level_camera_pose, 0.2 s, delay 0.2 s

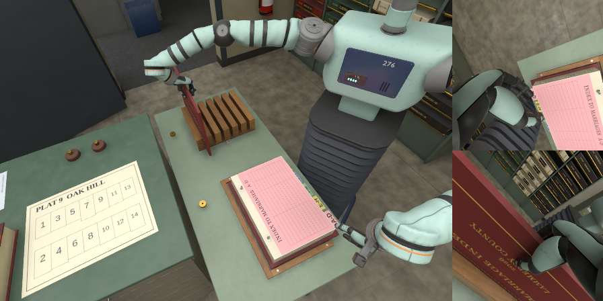R -235 672 864, 0 100 0, 92 0 39, 7, tips 13 28 104, 18 46 105, 3 47 105. L 239 627 215, -49 62 62, -63 -74 25, 30, tips 12 -18 104, 17 -60 105, 3 -60 105. Base. Camera 1736, -7 78 62, 100 9 0
R441668466500600500592500539007t500500500i500500500m500500500 L560657304451562562437426525030t500500500i500500500m500500500 B500500500

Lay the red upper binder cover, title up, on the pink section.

R441665466500600500592500539000t506539477i499475486m501487492
